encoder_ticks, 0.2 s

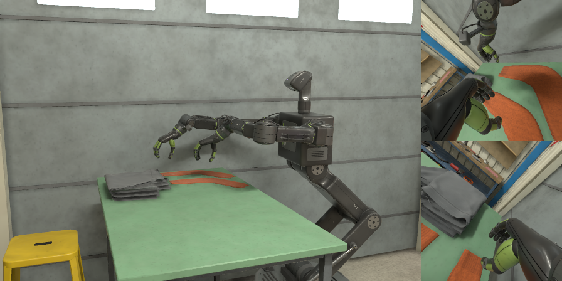R joints 86 34 -77 66 62 -57 29, 706 -214 925, 16 3 -99, 98 12 16, 47, tips 15 16 125, 21 78 125, 4 78 125, -12 78 122, -28 80 109. L joints 96 19 -90 101 54 -66 64, 523 -60 933, 15 -7 -99, -88 45 -17, 46, tips 15 -16 124, 21 -77 125, 4 -78 125, -13 -78 122, -28 -80 109. Torso joints 316. Base. Camera 941 1824 1329, -23 -96 -16, -97 23 0
3028,2434,1175,2800,2755,1404,2375,47,15,16,125,21,78,125,4,78,125,-12,78,122,-28,80,109,3138,2264,1020,3197,2668,1301,2774,46,15,-16,124,21,-77,125,4,-78,125,-13,-78,122,-28,-80,109,316,0,0,2048

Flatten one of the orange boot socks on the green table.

3025,2432,1173,2793,2767,1391,2365,47,15,16,125,21,78,125,4,77,125,-12,78,122,-28,80,109,3143,2261,1012,3236,2694,1302,2769,42,15,-19,124,21,-77,125,4,-78,125,-13,-79,122,-28,-80,109,318,0,0,2048
